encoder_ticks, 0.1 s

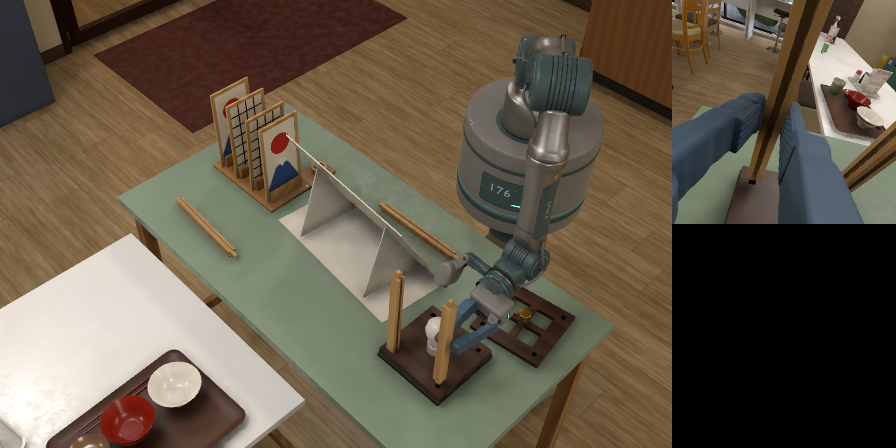R joints -14 56 114 -141 67 -6, 701 21 174, 89 -37 -26, -39 -92 0, 19. Torso joints 282. Base. Camera 1639 244 1467, -63 -31 -71, -43 90 -1
1886,2684,3349,443,2815,1979,19,282,0,0,2048

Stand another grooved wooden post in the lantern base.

1886,2690,3345,442,2817,1981,10,282,0,0,2048
